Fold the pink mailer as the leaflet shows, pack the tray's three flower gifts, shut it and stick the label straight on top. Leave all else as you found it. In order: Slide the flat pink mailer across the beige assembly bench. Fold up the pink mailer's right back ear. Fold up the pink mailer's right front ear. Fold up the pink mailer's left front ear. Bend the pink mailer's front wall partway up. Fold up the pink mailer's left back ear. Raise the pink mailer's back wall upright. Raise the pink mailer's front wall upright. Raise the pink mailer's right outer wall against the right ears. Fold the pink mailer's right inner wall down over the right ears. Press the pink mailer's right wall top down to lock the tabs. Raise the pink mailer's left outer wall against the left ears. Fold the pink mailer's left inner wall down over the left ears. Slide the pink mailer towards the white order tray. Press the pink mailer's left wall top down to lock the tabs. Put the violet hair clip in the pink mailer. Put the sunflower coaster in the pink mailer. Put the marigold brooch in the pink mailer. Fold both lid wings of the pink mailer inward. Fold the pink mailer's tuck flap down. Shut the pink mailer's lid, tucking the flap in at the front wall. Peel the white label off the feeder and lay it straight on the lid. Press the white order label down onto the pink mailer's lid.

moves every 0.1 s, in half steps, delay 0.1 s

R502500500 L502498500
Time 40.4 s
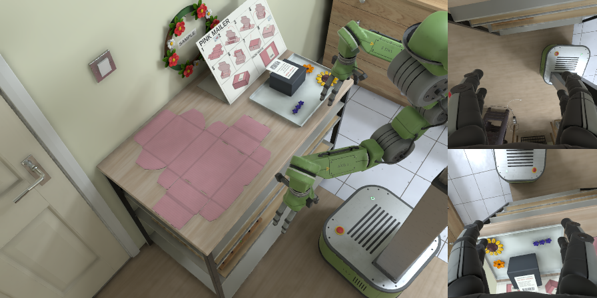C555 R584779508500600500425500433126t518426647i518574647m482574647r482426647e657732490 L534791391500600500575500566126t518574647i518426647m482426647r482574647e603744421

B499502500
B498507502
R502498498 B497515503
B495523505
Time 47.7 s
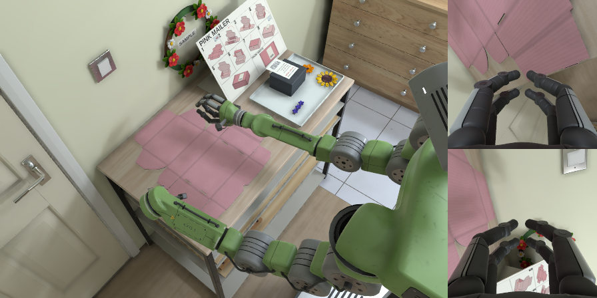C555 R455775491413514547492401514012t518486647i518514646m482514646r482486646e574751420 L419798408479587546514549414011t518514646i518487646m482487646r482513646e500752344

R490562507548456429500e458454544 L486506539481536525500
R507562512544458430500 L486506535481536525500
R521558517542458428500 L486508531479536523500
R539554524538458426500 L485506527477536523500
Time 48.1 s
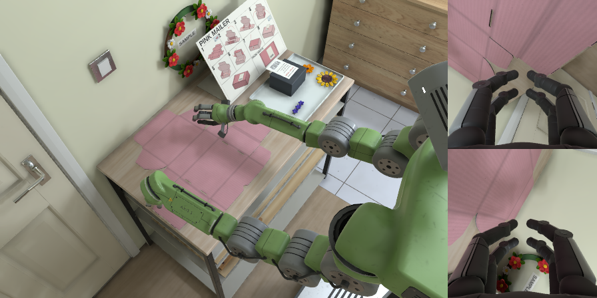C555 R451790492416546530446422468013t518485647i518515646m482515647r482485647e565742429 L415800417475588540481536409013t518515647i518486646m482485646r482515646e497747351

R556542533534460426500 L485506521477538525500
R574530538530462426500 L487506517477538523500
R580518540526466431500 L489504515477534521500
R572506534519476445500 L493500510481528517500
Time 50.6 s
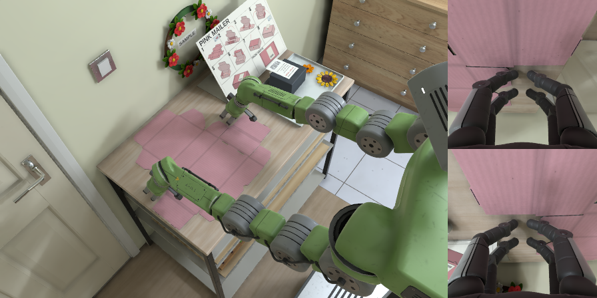C555 R479810508466590528437500423013t518486647i518515646m482515647r482485647e558733441 L413810426466590527437500422013t518515647i518486646m482485646r482515646e495741361

R548502459 L548500461e542560466
R552502459i500500501 L550500459
R550502461t501499500 L550500461
R548502461 L548500461
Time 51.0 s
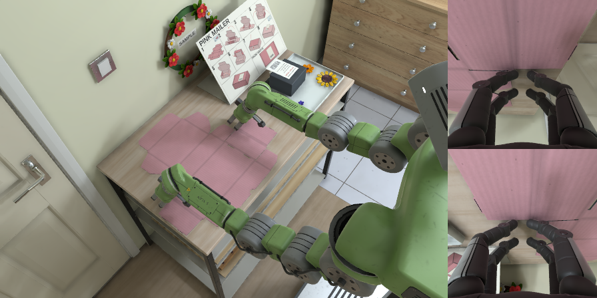C555 R488810500466590528437500423013t518485646i518515646m482515647r482485647e569745433 L422810419466590528437500422013t518515647i518486646m482485646r482515646e505754354

R548502461 L546500464
R548502459 L546500462
R548502459500498500500i500501500 L548500461
R548502461t499500500 L548500461
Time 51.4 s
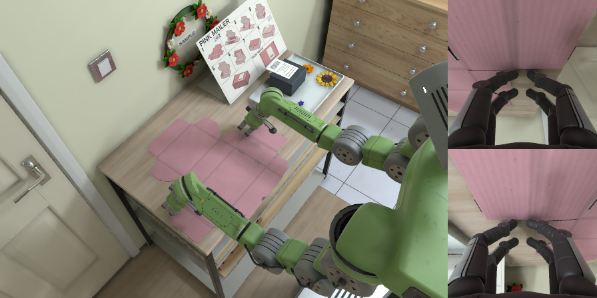C555 R498810492466590528436500423013t519485646i518514647m482515647r482485647e579752424 L432810411466590528437500422013t518515647i518486646m482485646r482515646e515762346

R548502461t499501500i500502500 L546500464
R544502464 L542500466
R538502468i500502501 L536500470
R533502474 L531500474
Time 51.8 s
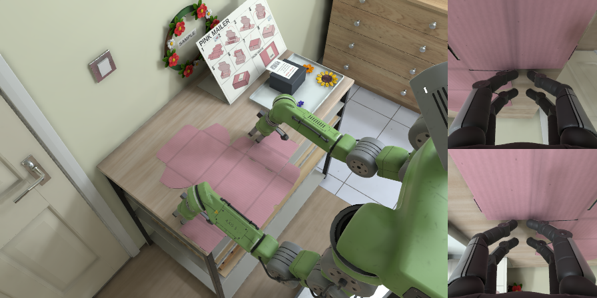C555 R508810484465590528437500422013t518485646i518515646m482515647r482485647e588756416 L442810403466590528437500422013t518515647i518486646m482485646r482515646e524767339

R527500479 L525498481i500499501
R511488489 L510486491
R498470502 L496470504
R494446504i500499500 L494446506
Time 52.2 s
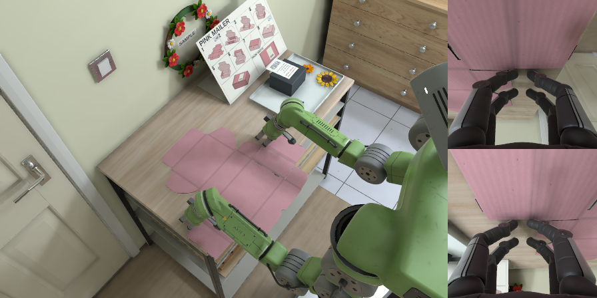C555 R513809480466590528437500422014t518486646i518516647m482515647r482485647e593758412 L447809399466590528437500422014t518515647i518485647m482485646r482515646e528769336

R498436502 L498436502i500500499
R502456498 L502456498
L502484498
R502498498
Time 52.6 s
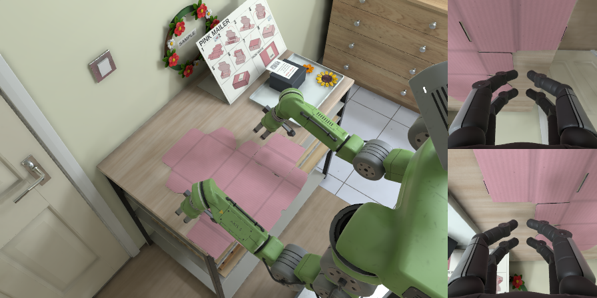C555 R512799481466590528437500422013t518486646i518515647m482515647r482485647e592754413 L446799400466590528437500422014t518515647i518485646m482485646r482515646e526766338

hold
hold
hold
R502498500
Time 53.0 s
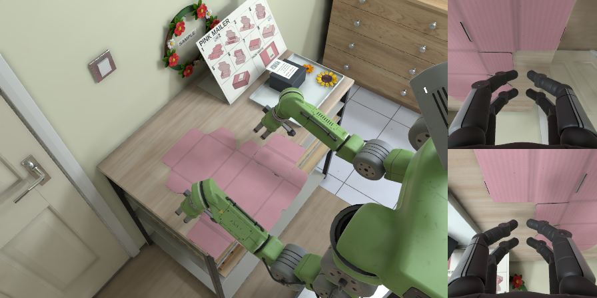C555 R512799481466590528437500422013t518486646i518515647m482515647r482485647e591754413 L446798400466590528437500422014t518515647i518485646m482485646r482515646e525766338

R500500500 L502500500
R500500500 L500500500
hold
hold
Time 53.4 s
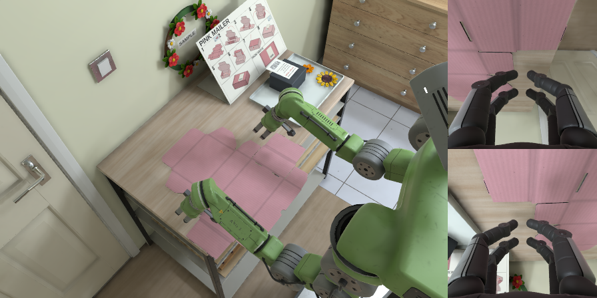C555 R512799481466590528437500422013t518486646i518515647m482515647r482485647e591754414 L446798400466590528437500422014t518515647i518485646m482485646r482515646e525766338

hold
R496500496480496503500t500494500i500505500m500506500r500494500 L544502506494500492500t500506500i500495500m500494500r500506500
R490500495460492508500t500488500i500511500m500511500r500489500 L585506514487500483500t500511500i500489500m500489500r500512500
R488500497452490511500t500484500i500516500m500516500r500484500 L599508519483500479500t500516500i500484500m500484500r500516500
R488502497452490511500t500485500i500516500m500516500r500484500 L599508521483500479500t500515500i500484500m500484500r500516500
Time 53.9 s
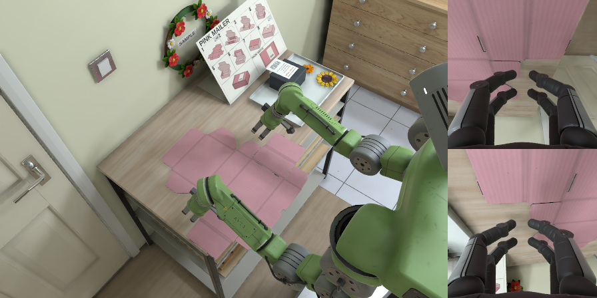C555 R510799480463592514439487421023t518480646i518519647m482519647r482481647e589752418 L454799401471593523437500422024t518520647i518480646m482481646r482519646e528766338

R488502497452488511500 L599508519483498479500
R488500495452488511500 L599508517483498477500
R488500495455490512500 L599508517483500477500
R488504493455492512500 L597512517483500477500
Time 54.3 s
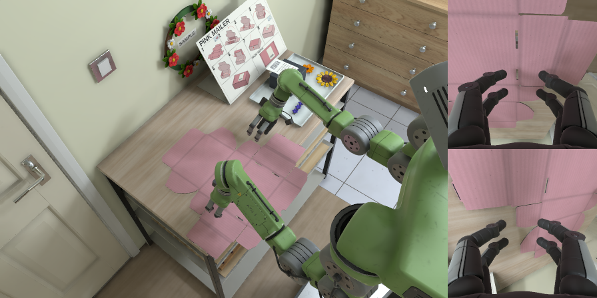C555 R507800478456587477448455427053t518465646i518534647m482534647r482466647e583744432 L476802405486598511438500422053t518535647i518465646m482466647r482534646e532764341

R490522493462492510500 L581524514487500481500
R490538493472494507500e475492553 L559538509491500486500e504494508
R494528494484498505500 L530542504496500492500
L510538499500500498500
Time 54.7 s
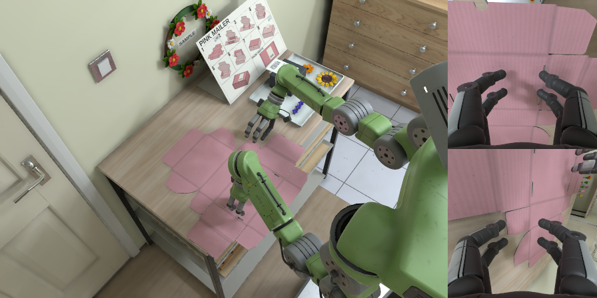C555 R504804476452573451456432441054t518465646i518535647m482535647r482465647e578740445 L494807408498600501438500422054t518535647i518465646m482465646r482535646e535761343

L504522496506500506500
L504506494513500513500
L506506492513500517500
R500500496 L506506492513500517500t500501500
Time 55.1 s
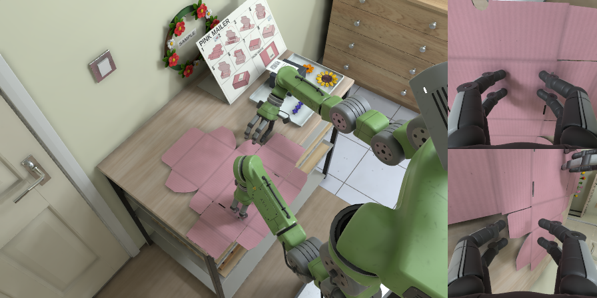C555 R504805476452571450457430443054t518465646i518535647m482535647r482465647e577740446 L495812408495600505438500422054t518535647i518465646m482465646r482535646e537764340

R489500485 L504506494509500512500i500499501
R481498473
R478498467
R476496469 L500506496498500498500
